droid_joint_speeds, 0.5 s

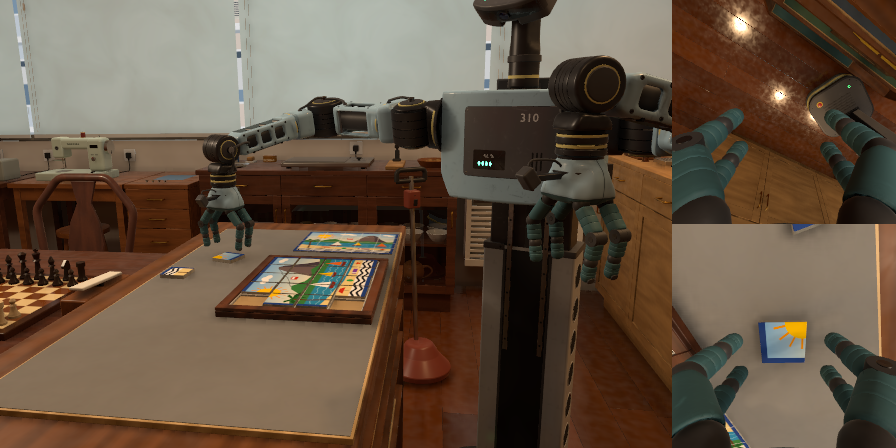R joints 78 107 -90 92 -87 78 -111, 301 -615 55, 0 0 -100, 10 -100 0, 76, tips 19 -46 131, 19 46 131, -19 46 131, -19 -46 131. L joints 89 43 -75 92 -90 104 -77, 508 198 180, 0 0 -100, -59 -81 0, 75, tips 19 46 130, 19 -46 131, -19 -46 131, -19 46 131. Torso joints 707. Base. Camera 1269 332 397, -82 -53 -22, -54 84 -2

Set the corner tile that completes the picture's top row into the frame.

[-0.06, -0.03, -0.11, -0.02, 0.01, -0.16, 0.00, 0.46, 0.000, 0.018, 0.000, 0.000, -0.018, 0.000, 0.000, -0.018, 0.000, 0.000, 0.016, 0.000, 0.00, 0.00, 0.00, 0.00, 0.00, 0.00, 0.00, 0.33, 0.000, 0.000, 0.000, 0.000, 0.000, 0.000, 0.000, 0.000, 0.000, 0.000, 0.000, 0.000, 0.000, 0.000, 0.000, 0.000]
